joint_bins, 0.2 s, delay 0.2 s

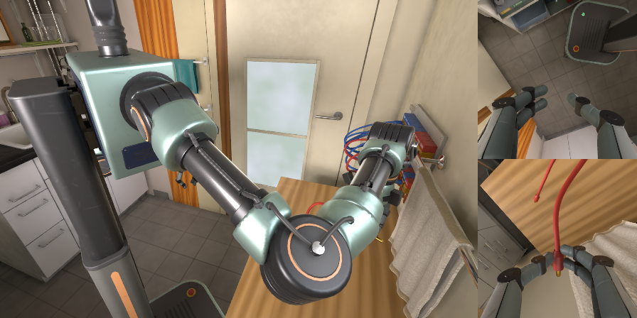R joints 7 66 106 64 -104 13, 423 -495 1074, 0 -7 -100, 100 3 0, 9, tips 0 -13 144, 12 12 146, -12 14 146. L joints -25 6 120 6 -95 9, 278 257 836, 0 0 -100, -99 -10 0, 29, tips 0 24 146, 12 -23 147, -12 -23 146. Torso joints 825. Base. Camera -65 -652 1523, 50 70 -51, 81 -58 -2

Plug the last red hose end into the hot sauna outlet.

129 128 128 129 127 130 0 128 128 128 128 128 128 128 128 128 128 128 128 128 128 128 59 128 128 128 128 128 128 128 128 128 128 128 128 128
